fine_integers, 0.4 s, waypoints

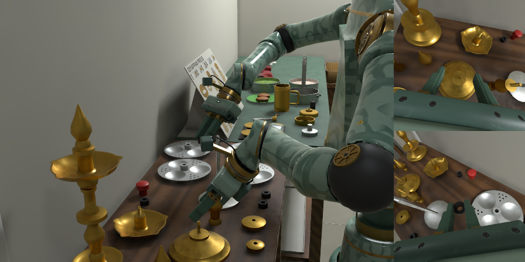R 478 -65 146, 45 55 -71, 77 -64 -1, 21. L 404 272 115, 64 -5 -77, -8 -100 -1, 60. Base. Camera 186 1117 593, 24 -91 -33, -97 -24 -4
47846,-6533,14650,-23813,-11151,-9844,2106,40386,27231,11541,29274,-1248,10655,6001,0,0,0

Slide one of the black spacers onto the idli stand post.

41316,14,22088,-22594,-12748,-9321,1237,40379,27259,11497,29277,-1247,10647,6001,-14,-18,0
